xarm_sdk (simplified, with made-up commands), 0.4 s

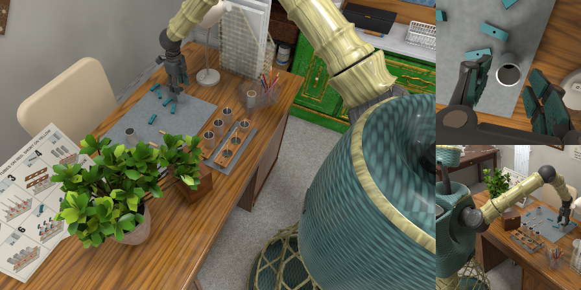R 789 -508 107, 0 0 -100, -21 -98 0, 58. Base. Camera 296 335 942, 21 -56 -80, -95 -32 -3
arm.set_servo_cartesian([789.2, -508.0, 106.9, -180.0, 0.2, -12.1])
arm.set_gripper_position(443)
base.move(0.0, 0.0, 0.0)

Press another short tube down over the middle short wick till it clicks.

arm.set_servo_cartesian([789.4, -508.1, 83.5, -179.9, 0.1, -12.1])
base.move(0.1, 0.0, 0.0)
